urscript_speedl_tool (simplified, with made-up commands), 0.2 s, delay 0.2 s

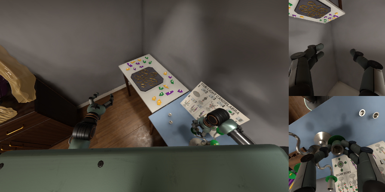R 360 689 162, 0 100 -2, -17 2 98, 20, tips 0 -19 145, 12 18 146, -12 17 146. L -253 506 325, 6 25 97, -98 -17 10, 68, tips 0 43 146, 12 -41 147, -12 -42 147. Base. Camera 1683, 0 84 54, 100 0 0

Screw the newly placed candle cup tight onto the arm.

right: speedl(in_tool([-0.003, 0.000, 0.001, 0.00, -0.03, 2.04]), a=5)
right: rq_move(246)
right: set_thumb([0.000, 0.000, 0.000])
right: set_index([0.000, 0.000, 0.000])
right: set_middle([0.000, 0.000, 0.000])
left: speedl(in_tool([0.000, 0.000, 0.000, 0.00, 0.00, 0.00]), a=5)
left: rq_move(118)
left: set_thumb([0.000, 0.000, 0.000])
left: set_index([0.000, 0.000, 0.000])
left: set_middle([0.000, 0.000, 0.000])
set_base([0.000, 0.000, 0.00])
